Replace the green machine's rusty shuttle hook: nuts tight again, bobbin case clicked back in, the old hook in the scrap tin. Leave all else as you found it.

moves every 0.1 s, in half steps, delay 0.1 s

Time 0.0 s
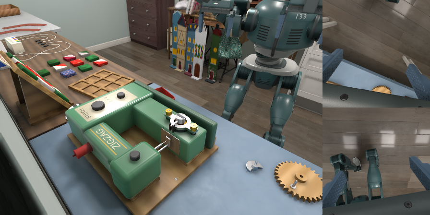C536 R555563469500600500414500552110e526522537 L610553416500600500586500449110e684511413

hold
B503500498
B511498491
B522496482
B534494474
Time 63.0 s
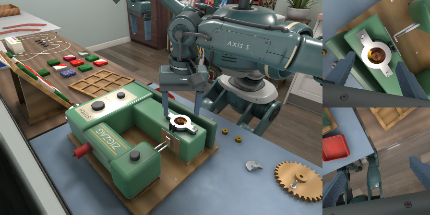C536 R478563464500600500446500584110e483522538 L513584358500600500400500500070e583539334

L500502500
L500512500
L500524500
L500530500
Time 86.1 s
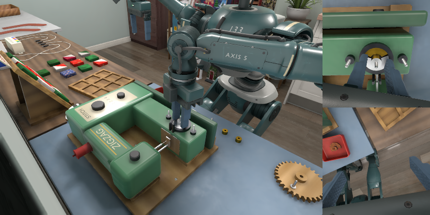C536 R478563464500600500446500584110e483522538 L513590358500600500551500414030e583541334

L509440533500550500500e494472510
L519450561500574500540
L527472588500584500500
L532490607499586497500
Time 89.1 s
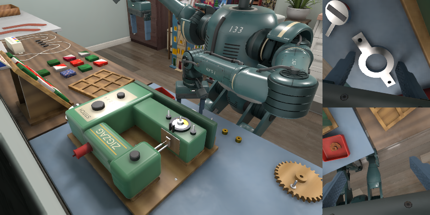C536 R478563464500600500446500584110e483522538 L525618402500600500400500500064e565556339

L499500502500500500460
L500500500500500500490
L500500500500500500490
L500500500500500500490
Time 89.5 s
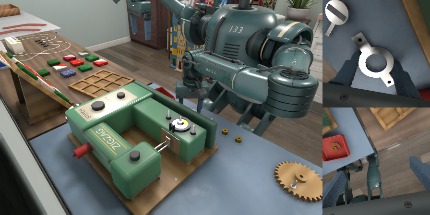C536 R478563464500600500446500584110e483522538 L525618402500600500400500500055e564556339

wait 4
L500482500
L500458500
L497430496e510456499
L497410494
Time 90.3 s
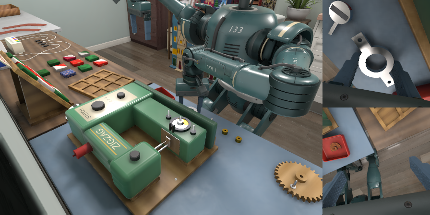C536 R478563464500600500446500584110e483522538 L525613402500600500400500500055e565552339

L496398486
L495396476
L487402461
L483414445
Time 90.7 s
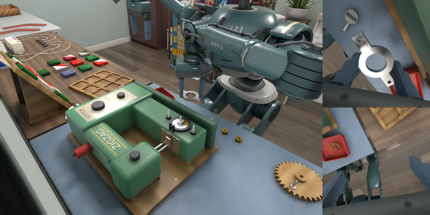C536 R478563464500600500446500584110e483522538 L524591398500600500400500500055e570542338

L476440423
L472468407e538500485
L469488398e537508484
L469496396e530510487
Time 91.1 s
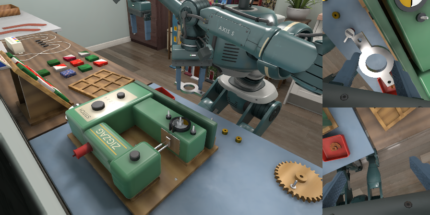C536 R478563464500600500446500584110e483522538 L520581381500600501400500500055e577542335

L469502398
L474508408497500501500
L479514431
L487520458
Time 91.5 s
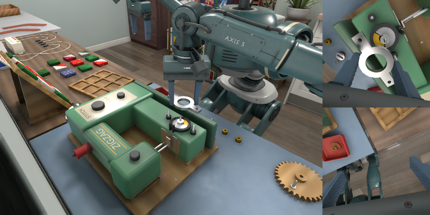C536 R478563464500600500446500584110e483522538 L514581361500600500400500500055e581545334

L494514483
hold
hold
L500500500
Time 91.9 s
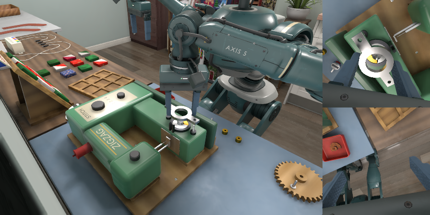C536 R478563464500600500446500584110e483522538 L513583358500600500400500500055e581546333

hold
L500502500
L499508502
L499514502
L500514500
L500512500
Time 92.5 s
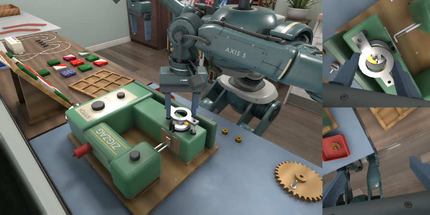C536 R478563464500600500446500584110e483522538 L513586358500600500400500500055e581547333

L500510500
L500508500
hold
hold
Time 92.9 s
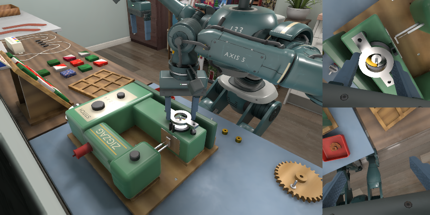C536 R478563464500600500446500584110e483522538 L513588358500600500400500500055e582548333

hold
L500508500
L500514500
L500518500
L500516500
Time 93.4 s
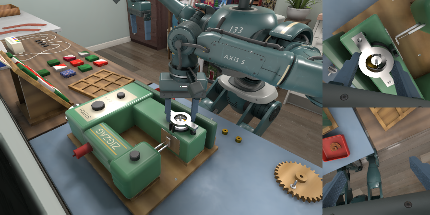C536 R478563464500600500446500584110e483522538 L513590358500600500400500500055e582549333

L500510500
L500504500
hold
hold
L500502500500500500515
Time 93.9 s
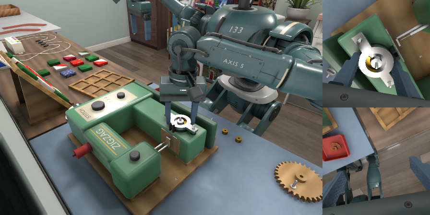C536 R478563464500600500446500584110e483522538 L513591358500600500400500500055e582549333

hold
hold
hold
L500490500
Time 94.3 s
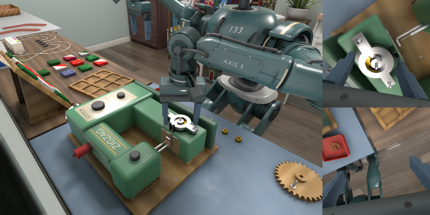C536 R478563464500600500446500584110e483522538 L513591358500600500400500500070e582550333

L500470500
L510452506500482500460e505474503
L531440515500452500500e520466502
L559450526500428500500e541472496
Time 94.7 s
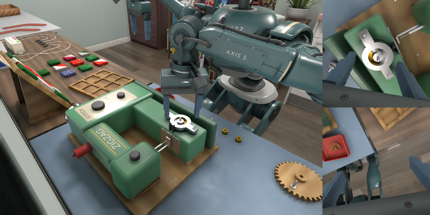C536 R478563464500600500446500584110e483522538 L515583359500600500401500485060e583545333

L583472537500422500500e558486491
L598490543500422500500e569492490
L603500546500422500500e573496492
L598516545501418498500e573502492
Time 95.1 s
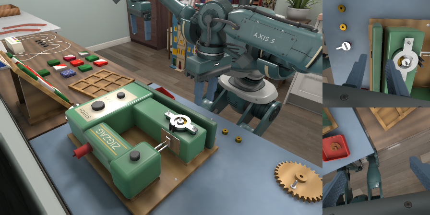C536 R478563464500600500446500584110e483522538 L534579368499600499425499434030e597543331

L591540542503408499500
L575568535503402499500
L554590526503402499500
L532600516501410498500
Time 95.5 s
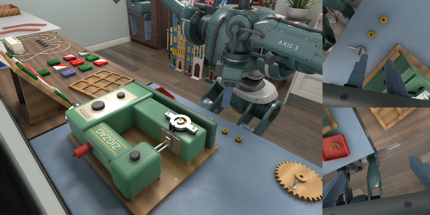C536 R478563464500600500446500584110e483522538 L550592375500600500482500402030e609547331

L520602509501418498500
L510588506500434500500
L505564503502452501500e504516500
L502538501502472501500
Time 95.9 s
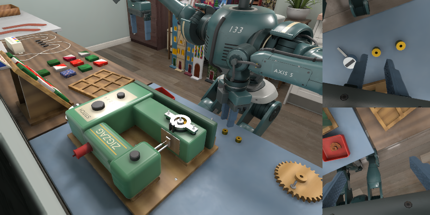C536 R478563464500600500446500584110e483522538 L552610377500600500530500405030e611553330

L500516500500488500500
hold
hold
hold
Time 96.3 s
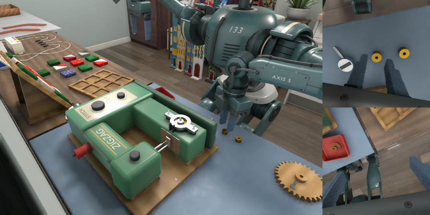C536 R478563464500600500446500584110e483522538 L552612377500600500536500407030e611554330

L500514500
L501528498
L501530498
L500520500
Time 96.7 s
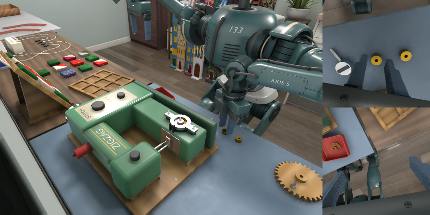C536 R478563464500600500446500584110e483522538 L553616376500600500535500406030e610555330

L500512500
L500508500
hold
hold
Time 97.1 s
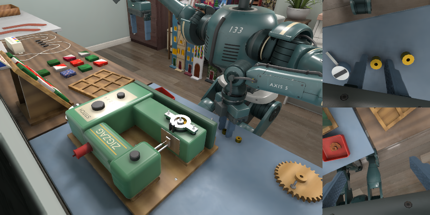C536 R478563464500600500446500584110e483522538 L553618376500600500535500406030e610556330

L498500499500498500470
hold
hold
hold
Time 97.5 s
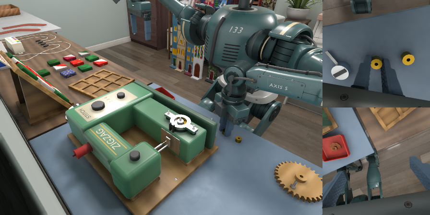C536 R478563464500600500446500584110e483522538 L552618376500600500536500407018e610556330

hold
hold
L500480500500494500500
L500456500500484500500
L497428501500464500500
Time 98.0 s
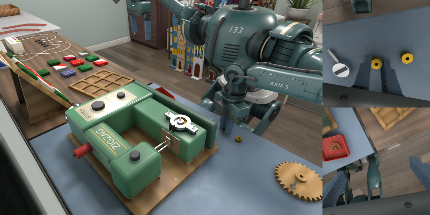C536 R478563464500600500446500584110e483522538 L552614376500600500541500409017e611555330

L494408499500444500500
L486396497500428500500
L476392494500418500500e480448507
L459398491500410500500e465442510
